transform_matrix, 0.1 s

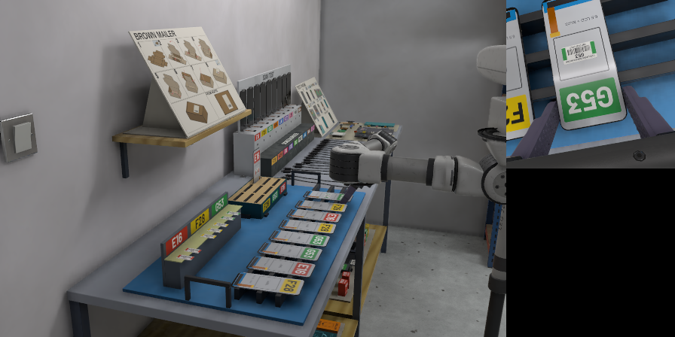R 486 -493 40, 46 -19 -87, -39 -92 0, 73. Camera 894 1137 632, -6 -96 -28, -100 6 -1
matrix: 0.796 -0.393 0.460 0.486 -0.342 -0.920 -0.194 -0.493 0.499 -0.003 -0.867 0.040; gripper: 0.073

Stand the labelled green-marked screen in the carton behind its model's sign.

matrix: 0.796 -0.393 0.460 0.486 -0.341 -0.920 -0.195 -0.493 0.500 -0.002 -0.866 0.041; gripper: 0.068
